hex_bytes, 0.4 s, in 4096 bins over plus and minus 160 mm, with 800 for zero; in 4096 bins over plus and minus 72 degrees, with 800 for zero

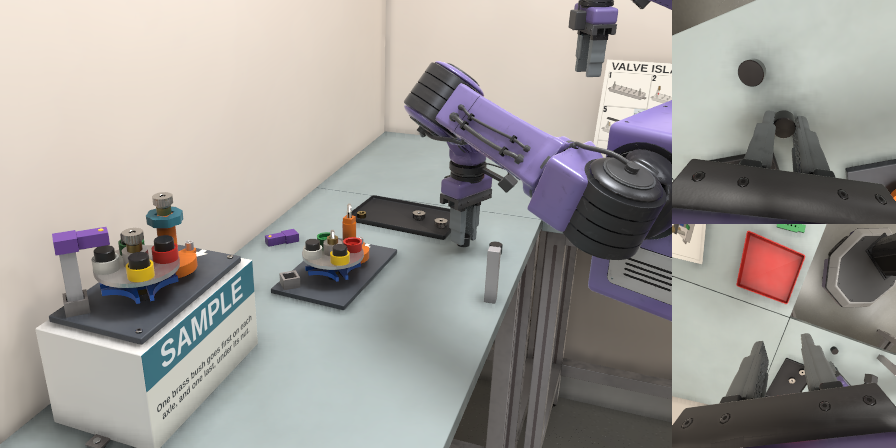R 504 328 1499, 0 100 0, 13 0 -99, 40. L 243 618 1332, 0 100 0, -79 0 -62, 24. Base. Camera 653, -1 41 91, 100 1 0

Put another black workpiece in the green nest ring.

800800800800800800934699BFD5358017FF87CD76800800800
